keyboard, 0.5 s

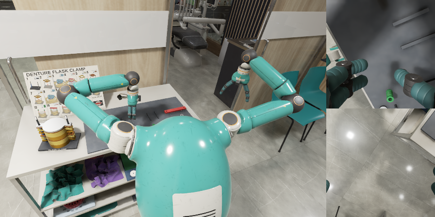R 456 548 875, 0 100 0, -87 0 49, 126, tips 0 -75 146, 12 74 147, -12 74 147. L -120 677 802, 0 100 -1, 4 1 100, 33, tips 0 26 145, 12 -24 147, -12 -24 147. Base. Camera 810, 5 61 79, 100 -8 0

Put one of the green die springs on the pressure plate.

L> d93 f46 w28 e13
